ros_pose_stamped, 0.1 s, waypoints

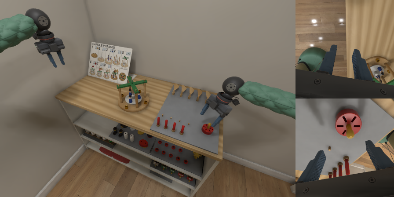R 675 -209 100, -17 29 -94, -85 -53 0, 80. L 715 629 321, 0 0 -100, 88 -47 0, 31. Base. Head 11 40. Camera 145 18 645, 75 15 -65, 19 -98 0
right_pose: {position: {x: 0.6750, y: -0.2087, z: 0.1001}, orientation: {x: -0.861, y: 0.479, z: 0.147, w: 0.084}}
right_gripper: {position: 0.0799}
left_pose: {position: {x: 0.7148, y: 0.6291, z: 0.3214}, orientation: {x: 0.857, y: 0.516, z: 0.000, w: 0.001}}
left_gripper: {position: 0.0314}
base: {forward: 0.0000, left: 0.0000, turn_left: 0.000}
head: {pan: 0.196, tilt: 0.695}

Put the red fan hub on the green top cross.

right_pose: {position: {x: 0.6679, y: -0.2276, z: 0.0695}, orientation: {x: -0.862, y: 0.479, z: 0.144, w: 0.080}}
left_pose: {position: {x: 0.7151, y: 0.6287, z: 0.3213}, orientation: {x: 0.857, y: 0.516, z: -0.002, w: 0.002}}
base: {forward: 0.0000, left: 0.0000, turn_left: -0.001}
head: {pan: 0.184, tilt: 0.696}
